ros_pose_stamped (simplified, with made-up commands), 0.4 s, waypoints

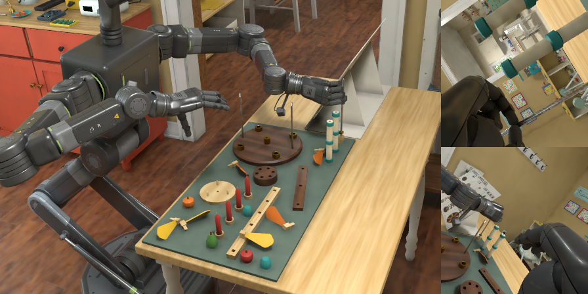R 405 -129 262, 24 45 -86, 55 66 51, 96, tips 15 -12 123, 21 106 124, 4 106 125, -13 107 122, -28 104 102. L 668 283 177, 69 71 -15, -71 70 2, 0, tips 17 -37 106, 19 -52 108, 7 -43 66, -10 -40 59, -21 -40 54. Base. Camera 1084 -1247 955, -42 74 -52, 89 45 -8
right_pose: {position: {x: 0.4052, y: -0.1291, z: 0.2617}, orientation: {x: 0.316, y: 0.910, z: 0.264, w: 0.042}}
right_gripper: {position: 0.0960}
right_thumb: {thumb_x: 0.0149, thumb_y: -0.0120, thumb_z: 0.1231}
right_index: {index_x: 0.0211, index_y: 0.1056, index_z: 0.1242}
right_middle: {middle_x: 0.0040, middle_y: 0.1063, middle_z: 0.1253}
right_ring: {ring_x: -0.0125, ring_y: 0.1067, ring_z: 0.1216}
right_little: {little_x: -0.0281, little_y: 0.1044, little_z: 0.1022}
left_pose: {position: {x: 0.6677, y: 0.2829, z: 0.1766}, orientation: {x: -0.289, y: 0.701, z: 0.259, w: 0.598}}
left_gripper: {position: 0.0000}
left_thumb: {thumb_x: 0.0175, thumb_y: -0.0372, thumb_z: 0.1058}
left_index: {index_x: 0.0192, index_y: -0.0523, index_z: 0.1078}
left_middle: {middle_x: 0.0066, middle_y: -0.0434, middle_z: 0.0658}
left_ring: {ring_x: -0.0099, ring_y: -0.0402, ring_z: 0.0588}
left_little: {little_x: -0.0215, little_y: -0.0402, little_z: 0.0536}
base: {forward: 0.0000, left: 0.0000, turn_left: 0.000}

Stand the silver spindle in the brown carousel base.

right_pose: {position: {x: 0.4051, y: -0.1292, z: 0.2617}, orientation: {x: 0.316, y: 0.910, z: 0.265, w: 0.042}}
left_pose: {position: {x: 0.6672, y: 0.2834, z: 0.2055}, orientation: {x: -0.289, y: 0.701, z: 0.259, w: 0.598}}
left_thumb: {thumb_x: 0.0177, thumb_y: -0.0417, thumb_z: 0.1038}
left_index: {index_x: 0.0192, index_y: -0.0480, index_z: 0.1051}
left_middle: {middle_x: 0.0066, middle_y: -0.0445, middle_z: 0.0627}
left_ring: {ring_x: -0.0099, ring_y: -0.0410, ring_z: 0.0571}
left_little: {little_x: -0.0217, little_y: -0.0417, little_z: 0.0508}
